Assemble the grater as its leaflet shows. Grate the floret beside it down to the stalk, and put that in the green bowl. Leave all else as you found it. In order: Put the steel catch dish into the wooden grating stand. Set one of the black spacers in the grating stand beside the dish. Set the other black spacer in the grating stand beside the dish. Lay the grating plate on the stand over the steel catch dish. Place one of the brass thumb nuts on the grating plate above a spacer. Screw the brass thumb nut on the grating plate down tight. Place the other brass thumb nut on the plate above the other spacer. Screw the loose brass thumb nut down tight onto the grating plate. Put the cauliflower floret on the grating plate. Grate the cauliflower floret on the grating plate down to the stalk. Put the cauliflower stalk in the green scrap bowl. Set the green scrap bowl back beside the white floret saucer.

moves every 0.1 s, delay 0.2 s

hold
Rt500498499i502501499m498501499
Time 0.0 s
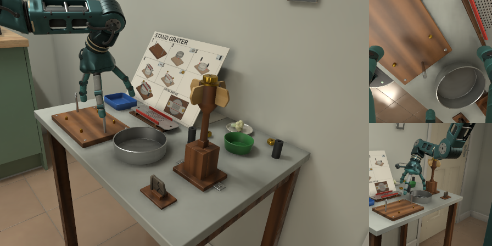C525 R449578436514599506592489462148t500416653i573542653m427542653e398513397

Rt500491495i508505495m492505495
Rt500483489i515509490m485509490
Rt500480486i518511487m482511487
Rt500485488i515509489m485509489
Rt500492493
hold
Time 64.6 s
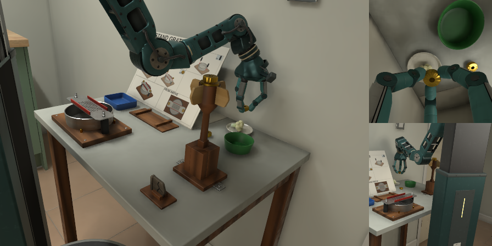C525 R556580451500600500401500511021t500483652i518511652m485509652e484539418

Ri484493492m512494494
Ri484493492m512494494
Ri484493492m512494494
R500495500i484493492m512494494e500495500
R500487500i484493492m512494494e500487500
R500479500i484493492m512494494e500480500
R500474500i484493492m512494494e501477500
R500473500i484493492m512495494e501477501
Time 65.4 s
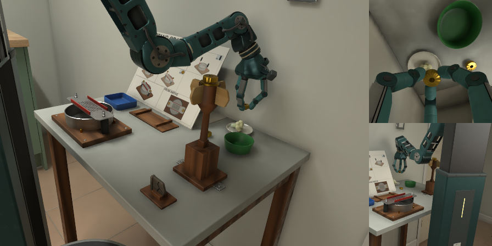C525 R556577451500600500401500511021t500483652i518511652m485509652e484534418

R500475500i484493492m512495494e501478500
R500478500i484494492m512495494e500479500
R500479500i484494492m512495494e500479500
R500482500i484494492m512495494e499479500
R500489500i484494492m512495494e499482499
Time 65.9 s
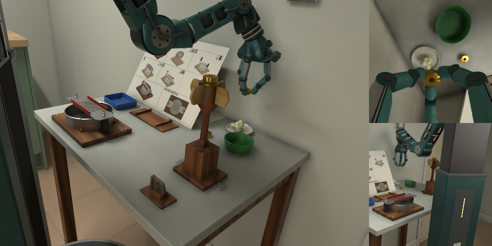C525 R556565451500600500401500511021t500483652i518511652m484509652e485525418

Ri484494492m512495494
Ri484494492m512495494
Ri484494492m512495494
Ri484494493m512495495
Ri484494493m512495495
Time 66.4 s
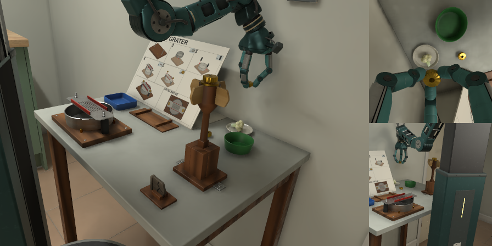C525 R556561451500600500401500511021t500483652i518511652m484509652e484518418

Ri484494493m512495495 B498500500
Ri483494493m513495494 B490500500
Ri483494493m513495494 B479500500
Ri483495492m513495494 B468500500
Ri483495492m513495494 B458500499
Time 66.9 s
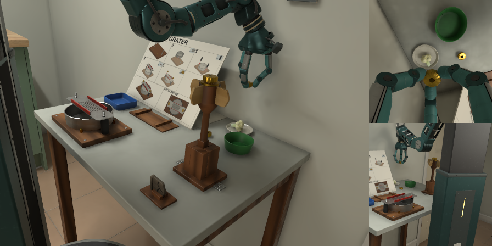C525 R555561451500600500401500511021t500483652i518511652m484509652e483518418

Ri483495492m513495494 B448500499
Ri483495492m513495494 B440500499
Ri483495492m513495494 B435500499
Ri483495492m513495494 B432500499
Ri483495492m513495494 B429500499
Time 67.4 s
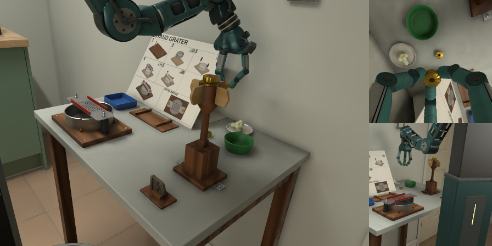C525 R534561443500600500401500511021t500483652i518511652m484509652e462518410

Ri483495492m513495494 B428500499
Ri483495492m513495493 B430500499
Ri483495492m513495493 B434500499
Ri483495492m513495494 B439500499
Ri483495492m513495494 B446500499
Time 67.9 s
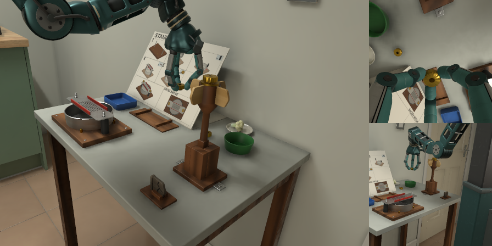C525 R500560431500600500401500511021t500483652i518511652m484509652e429519398

Ri483495492m513495494 B455500500
Ri483495492m513495494 B464500500
Ri483495492m513495494 B475500500
Ri483495492m513495494 B486500500
Ri483495492m513495494
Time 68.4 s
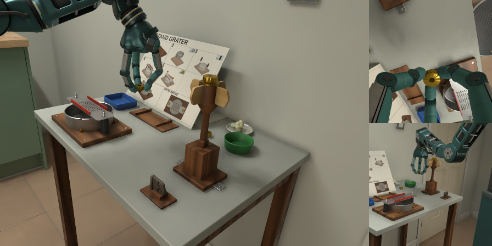C525 R475560422500600500401500512021t500483652i518511652m484509652e404519390

Ri483495492m513495494
Ri483495492m513495494
Ri483495492m513495494
Ri483495492m513495494
R498498499i483495492m513495494
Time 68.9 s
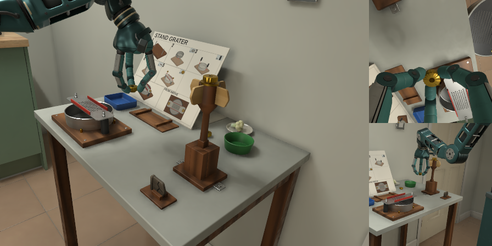C525 R472561421500600500401500512021t500483652i518511652m484509652e400519388

Ri483496492m513495494
Ri482496492m513495494
Ri482496492m513495494
Ri482496492m513495494
Ri482496492m513495494
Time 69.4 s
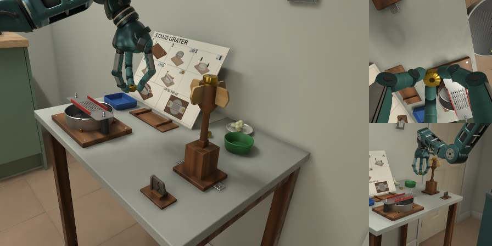C525 R472560421500600500401500512021t500483652i518511652m484509652e400519388

R498502500502503501500i482496492m513495494
R496505502504508503500i482496492m513495494
R494510503508515507500i482496492m513495494
R492513505511521510500i482496492m513495494
R489516507515529513500t499510495i482496492m513495494
